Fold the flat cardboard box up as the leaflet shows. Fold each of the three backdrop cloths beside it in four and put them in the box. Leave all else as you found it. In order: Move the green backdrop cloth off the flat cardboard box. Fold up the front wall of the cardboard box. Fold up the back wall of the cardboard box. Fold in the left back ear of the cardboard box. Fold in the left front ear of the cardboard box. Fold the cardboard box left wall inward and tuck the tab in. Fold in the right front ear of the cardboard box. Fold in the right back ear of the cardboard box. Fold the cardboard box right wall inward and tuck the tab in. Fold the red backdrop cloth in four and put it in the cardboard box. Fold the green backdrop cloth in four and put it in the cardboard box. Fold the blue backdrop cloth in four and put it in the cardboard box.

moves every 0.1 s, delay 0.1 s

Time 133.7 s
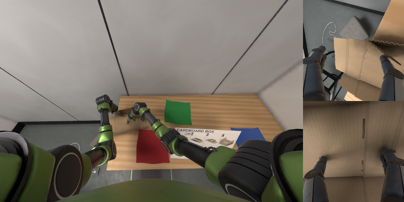C556 R462721342500600500596499527126t500425645i512574647m488574647e528644280 L408708350464593492590537521126t500575645i512426647m488426646e437652268

Rt500505502 L498499496499500500500t500500501
L495499491
L490499485
Rt500504502m500495501 L485500480
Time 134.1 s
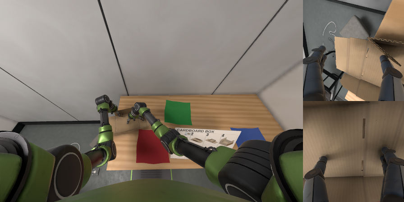C556 R462721342501600500596499527126t500425646i512574647m488574647e528644280 L407707347464593491590537521126t500575646i512426647m488426646e437652266

L480500479
L476500481
L473500486
L471500490
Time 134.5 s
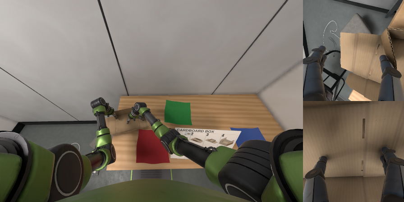C556 R462721342500600500596500527126t500425646i512574647m488574646e528644280 L401707342464593491591537521126t500575646i512426647m488426646e436653263

L472498489
L476495485
L482492480
Rm500494502 L487489476
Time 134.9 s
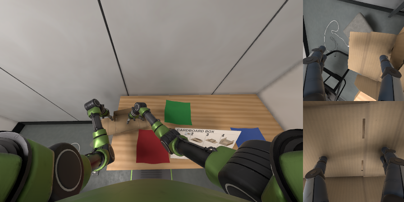C556 R462721342500600500596500527126t500425646i512574647m488574646e528644280 L391706337464593491591537521126t500575646i512426647m488426646e435653261

L492487473
L495486471
L497486471
L498486471
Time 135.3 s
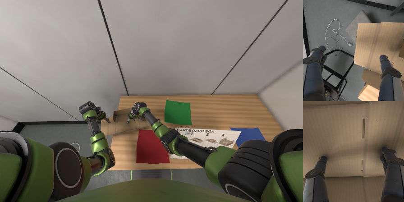C556 R462721342500600500596500527126t500425646i512574647m488574646e528644280 L389702328464593492591537521126t500575646i512426647m488426646e436654255

L498486471
L499487471
L500489470
Rt500505502 L500491470
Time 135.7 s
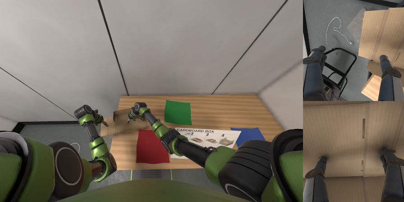C556 R462721343500600500596500527126t500425646i512574647m488574646e528644280 L388698319464593492590537521126t500575646i512426647m488426646e440655249

Rm500495503 L501494469
L502496468
L505498468
Rm500494502 L507499468
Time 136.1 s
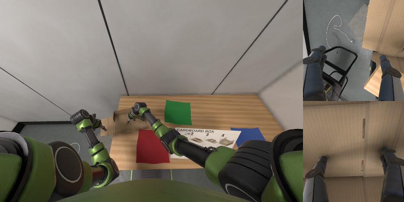C556 R462721343500600500596500527126t500425646i512574646m488574647e528644280 L389696309464593492590537521126t500575646i512426647m488426646e444656242

L508500469500499501500
L509500470
L509500474
L508500479
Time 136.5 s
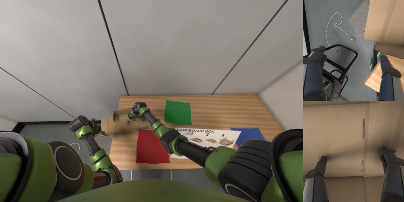C556 R462721343500600500596500527126t500425646i512574646m488574647e528644280 L392696299463593492590538521126t500575646i512426647m488426646e450656235

Rt500504501 L505500487
hold
hold
hold
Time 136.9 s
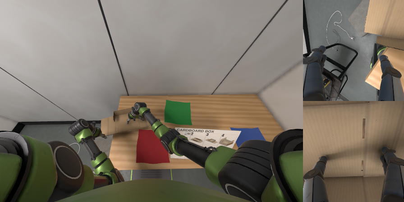C556 R462722343501600500596499527126t500425645i512574646m488574647e528644280 L393696296463593491590538521126t500575646i512426647m488426646e452655233

hold
Rt500504502
L500500500
L500502500
L500504500500500499500
Rt500505502i500495502m500494502 L500506500500500498500
L500506500
L500507500500500498500
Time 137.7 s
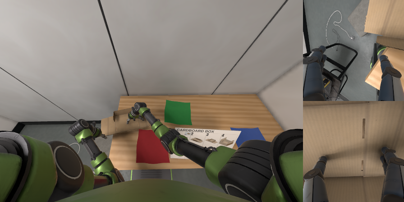C556 R462721343501600500596499527126t500425645i512574647m488574647e528644280 L393697296464593491590537521126t500575646i512426647m488426646e452655233

L500507500500500498500
Rt500504503 L500507500
L500507500501499498500
L500508500
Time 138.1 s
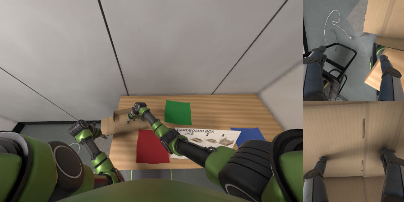C556 R462721343500600500596500527126t500425646i512574647m488574646e528644280 L393699296466594491591535521126t500575646i512426647m488426646e452655233

Rt500505502 L500508499501499498500
Ri500496502 L500508500
Rt500505501 L499508500500500498500
L499508500
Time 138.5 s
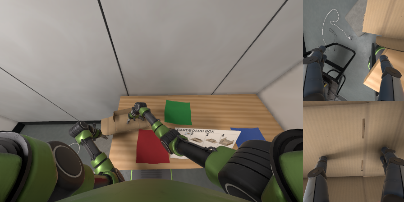C556 R462721343500600500596500527126t500425646i512574647m488574646e528644280 L393702295468594492592533523126t500575646i512426647m488426646e452655233

L499507500
L500507501500499499500
Rm500494503 L500507501
L499508501
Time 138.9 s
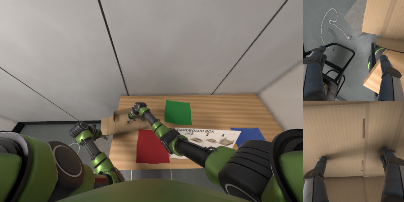C556 R462721343500600501596499527126t500425645i512574647m488574646e528644280 L392704295469595492592532523126t500575646i512426647m488426646e452655234

L499508502501500499500
L499507502
L499505504
Ri500495502 L499504505
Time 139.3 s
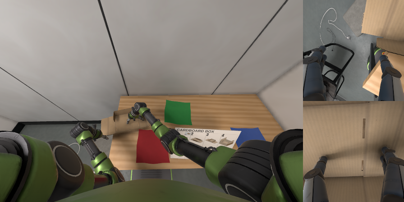C556 R462721343500600500596499527126t500425645i512574647m488574647e528644280 L392707296470595492592531523126t500575646i512426647m488426646e452655234

L499503507
Rt500504502m500493502 L499503507
L499502507
L499501507
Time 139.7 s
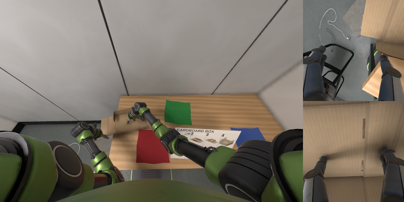C556 R462721343501600500596499527126t500425645i512574647m488574647e528644280 L392708298470595492592531523126t500575646i512426647m488426646e450656235

L499501508
L498501508
Ri500495501m500494502 L498501508
L498500508
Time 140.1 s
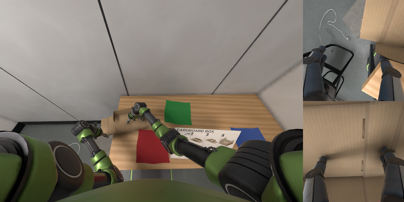C556 R462721343500600501596499527126t500425645i512574647m488574647e528644280 L391708300470595492592531523126t500575646i512426647m488426646e449656237

L498500508
Rt500505502 L498500508
L498500507
L498500508t500500499
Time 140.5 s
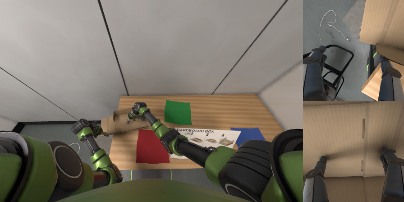C556 R462721343500600500596500527126t500425645i512574646m488574646e528644280 L390708302470595492592531523126t500575646i512426647m488426646e448656238

L498500508
L499500508
L499500508
L500500508
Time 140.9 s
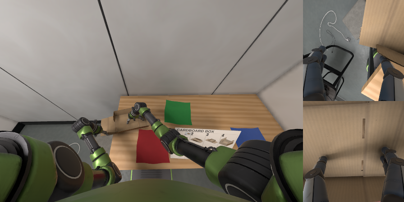C556 R462721343500600500596500527126t500425645i512574646m488574646e528644280 L390708305470595492592531523126t500575645i512426647m488426646e446656240

Ri500495503 L500500508
L500500508
Rm500494503 L500500508t500501501
Ri500495502 L500500508
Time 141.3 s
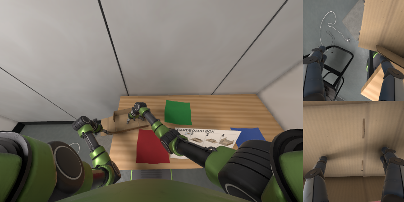C556 R462721343500600500596500527126t500425646i512574647m488574646e528644280 L390708307470595492592531523126t500575645i512426647m488426646e445656241

L501500508
L501501508t500499500
L502500508
L502500508
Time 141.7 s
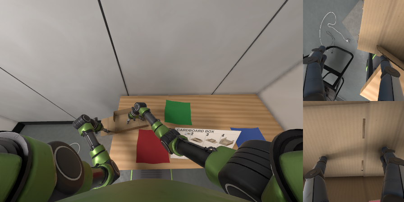C556 R462721343500600500596499527126t500425646i512574647m488574647e528644280 L390708310470595492592531523126t500575646i512426647m488426646e443656243

Rm500494502 L502500507
L502500507
L503500507
L503500508
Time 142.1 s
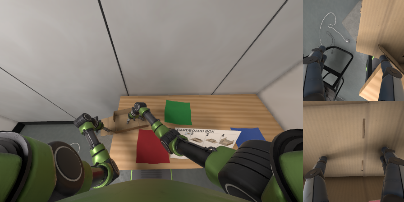C556 R462721343500600500596499527126t500425646i512574647m488574647e528644280 L390708312470595492592531523126t500575646i512426647m488426646e443656244

Ri500495501 L504500508
L504500507
Rm500494502 L505500507
L505500506
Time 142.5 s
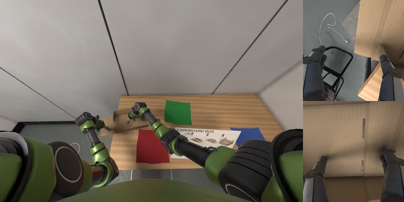C556 R462721343500600500596500527126t500425646i512574646m488574647e528644280 L391708315470595492592531523126t500575646i512426647m488426646e442656245

L505500506
L505500506
L505500506t500501499
L506500506
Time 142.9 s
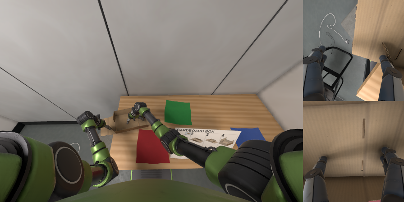C556 R462721343500600500596500527126t500425645i512574646m488574646e528644280 L393709317470595492592531523126t500575646i512426647m488426646e442656246

Ri500496502 L506500506
L507500505
L507500505
L507500505t500501500
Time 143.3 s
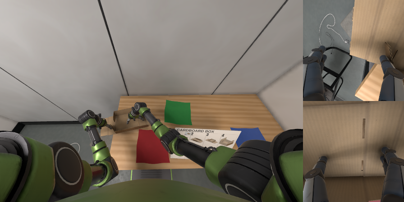C556 R462721343500600500596500527126t500425646i512574646m488574646e528644280 L395709318470595492592531523126t500575645i512426647m488426646e442656246

Ri500495502 L507500505
L507500504t500501500
L507500504
L507500503t500501500
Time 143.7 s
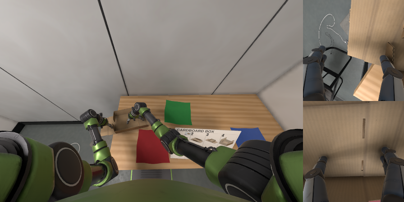C556 R462721343500600500596500527126t500425646i512574646m488574646e528644280 L397709320470595492592531523126t500575645i512426647m488426646e442656246

L507499503
L508499503
Ri500495503 L508500503
L508500502
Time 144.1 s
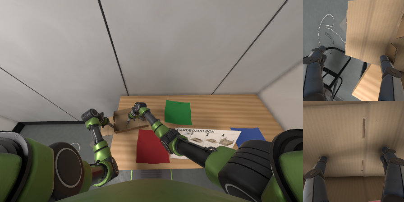C556 R462721343500600500596500527126t500425646i512574646m488574646e528644280 L399708321470595492592531523126t500576645i512426647m488426646e442656246

L508500502
Ri500495502 L508500502
L508500502
L508500501
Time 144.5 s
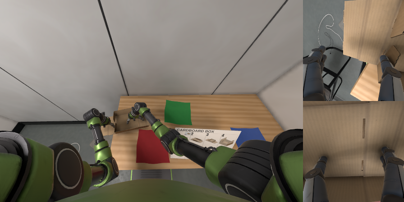C556 R462721343500600501596499527126t500425646i512574647m488574647e528644280 L402708321470595492592531523126t500575646i512426647m488426646e442656246

L508500501
Ri500495501 L508500500
L508500500t500500499
L508500499t500500499
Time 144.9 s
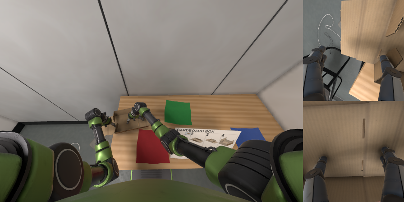C556 R462721343500600501596500527126t500425646i512574647m488574647e528644280 L404708322470595492592531523126t500575646i512426647m488426646e443656245

L508500499t500501500
Ri500495502 L509500499t500501500
L508500499
L508500499
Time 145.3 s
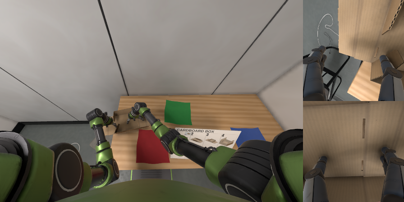C556 R462721343500600500596500527126t500425645i512574646m488574647e528644280 L407708321470595492592531523126t500575646i512426647m488426646e444656244

L508500498
L508500498
L508500497
L508500497
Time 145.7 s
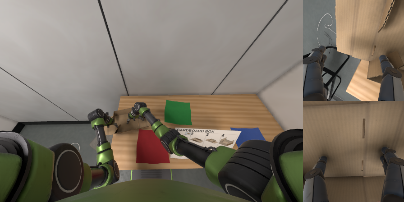C556 R462721343500600500596500527126t500425646i512574646m488574647e528644280 L409708321470595492592531523126t500574646i512426647m488426646e444656242

Rm500494503 L508500496t500502499
L507500497
L507500496
L507500496
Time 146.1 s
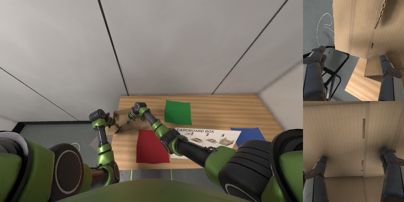C556 R462721343500600500596499527126t500425646i512574646m488574647e528644280 L411708320470595492592531523126t500575645i512426647m488426646e445656241

Rm500494502 L507500496
L507500496
L507500496
L506500495
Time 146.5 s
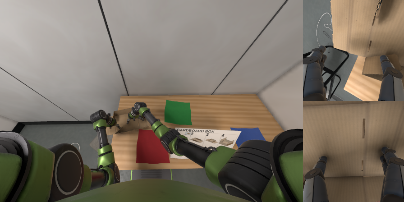C556 R462721343500600500596499527126t500425646i512574646m488574647e528644280 L413708319470595492592531524126t500576645i512426647m488426646e446656239

L505500496
hold
Rm500494502
hold
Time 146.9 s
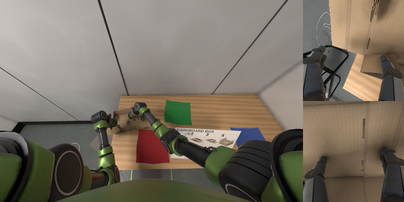C556 R462721343500600500596499527126t500425646i512574646m488574647e528644280 L415708317470595492592531524126t500576645i512426647m488426646e446656238

Lt500500501
hold
hold
Lt500499500
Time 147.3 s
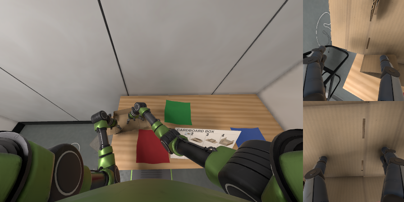C556 R462721343500600500596500527126t500425645i512574646m488574647e528644280 L415708317470595492592531524126t500576646i512426647m488426646e446656237

hold
Lt500499499
Lt500500499
hold
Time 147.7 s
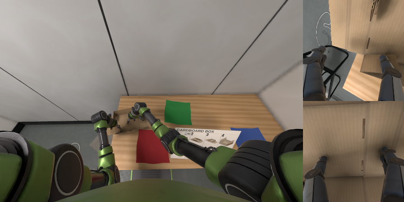C556 R462721343500600500596500527126t500425645i512574646m488574647e528644280 L415708317470595492592531524126t500574646i512426647m488426646e446656237

hold
hold
hold
Lt500501500
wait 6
Rt500504501
hold
Ri500495503
Rt500504502
hold
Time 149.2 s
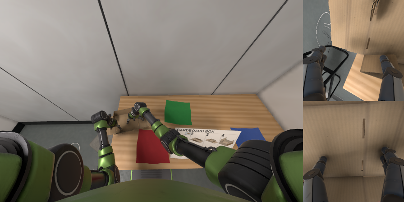C556 R462722343501600500596499527126t500425645i512574647m488574647e528644280 L415708317470595492592531523126t500575645i512426647m488426646e446656237

hold
Ri500495502
Rt500504502
Ri500495501
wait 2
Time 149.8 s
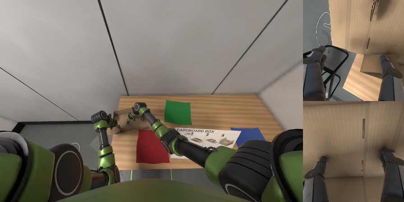C556 R462721343501600501596499527126t500425645i512574647m488574647e528644280 L415708317470595492592531524126t500575645i512426647m488426646e446656237

hold
Rt500505502
hold
L500500501t500494500i500506500m500506500
Rm500495502 L498500502t500488500i500512500m500512500
L495500505t500488500i500511500m500512500
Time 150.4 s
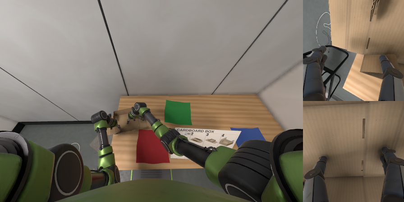C556 R462721343500600500596499527126t500425645i512574647m488574647e528644280 L415708318470595492592531523120t500569646i512432647m488432647e446656238

L491500507t500489500i500510500m500511500
L488500509t500489500i500511500m500511500
L486501509t500489500i500511500m500512500
L485501507t500489500i500510500m500511500
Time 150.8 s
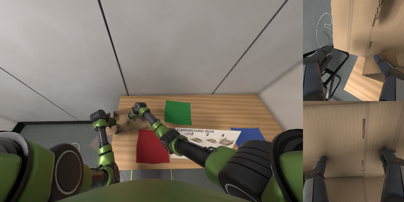C556 R462721343500600500596499527126t500425645i512574646m488574647e528644280 L411709320470595492592531523092t500555646i512446647m488446647e445656241

L484500506t500489500i500511500m500512500
L483500504t500489500i500511500m500512500
L483500503t500489500i500511500m500512500
L483500502t500489500i500511500m500512500
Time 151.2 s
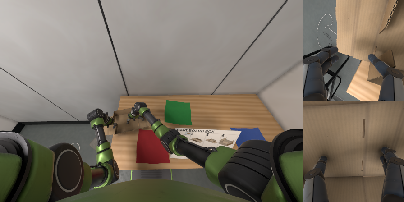C556 R462721343500600500596499527126t500425645i512574646m488574647e528644280 L406709322470595492592531523066t500542646i512458647m488460647e443656244

L483500500t500488500i500512500m500512500
L483500498t500488500i500512500m500511500
L483500496t500496499i500504499m500503499
L483499496500499500500t500498500i500502500m500501500
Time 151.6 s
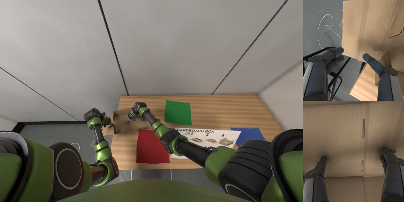C556 R462721342500600500596499527126t500425645i512574646m488574647e528644280 L400709321470595492592531523041t500529646i512471647m488472647e442656246

L483499496500499498500t500496499i500503499m500503499
L484498498501498496500t500487497i500510498m500509498
L486497501503497493500t500497500i500504500m500503500
L489496504505496490500t500494499i500505500m500504500
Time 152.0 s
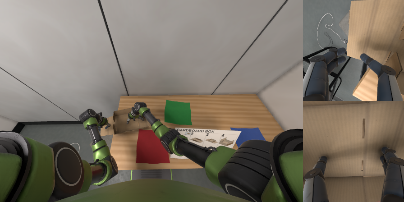C556 R462721342500600500596499527126t500425645i512574646m488574647e528644280 L395708320474596493593527526028t500522644i512476646m488477645e440656248

L491495505507496488500t500505501i500498501m500498501
L493495505507495487500t500504501
L494495505507495487500
L495495505508495487500
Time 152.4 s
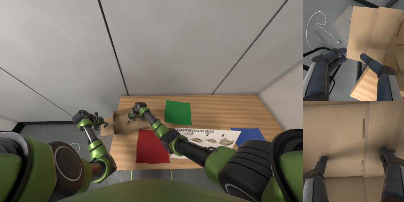C556 R462721342500600500596500527126t500425645i512574646m488574647e528644280 L393707322486599498594514531033t500526645i512475647m488476646e438655250

Ri500494502 L495496505508496487500
L495497504508496486500
L494498504508497486500
L493499504508497486500
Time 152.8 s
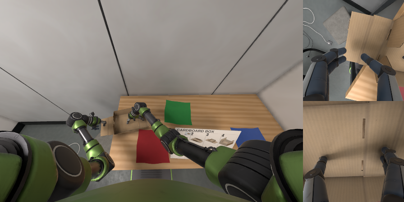C556 R462721342500600500596499527126t500425645i512574646m488574647e528644280 L392706324503600508593494536035t500527646i512475647m488475646e434655252

L492501504509497486500
L492503504509498486500
L492505503508498487500
L492507503508498487500
